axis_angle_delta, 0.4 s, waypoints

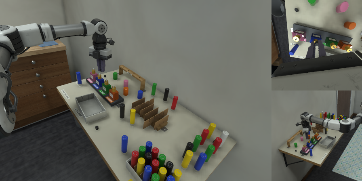R 703 341 123, 0 0 -100, 42 -91 0, 12. Base. Camera 323 -357 521, 57 60 -56, 76 -65 7

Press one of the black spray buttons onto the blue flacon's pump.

position: -1.4 0.2 -0.1; rotation: -0.54 0.82 -0.19 0.3; gripper: 0.0
base: 0.0 0.0 0.0
